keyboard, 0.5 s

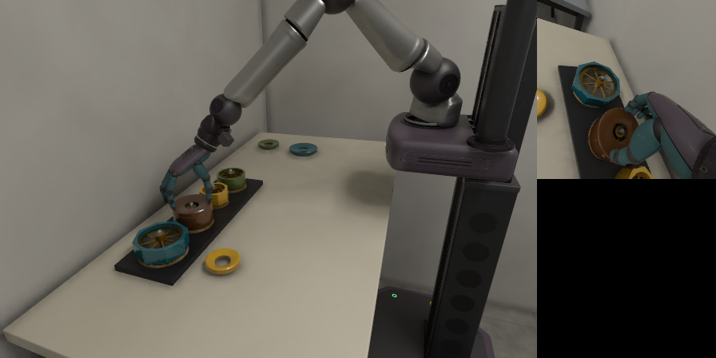R -213 403 762, -1 100 0, -94 0 -35, 74, tips 15 2 124, 21 91 125, 4 92 125, -12 92 121, -27 93 108. Base. Camera 490, -2 42 91, 100 5 0

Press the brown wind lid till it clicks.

> d1 r2 x1 thumb 0 1 0 middle 0 -1 0
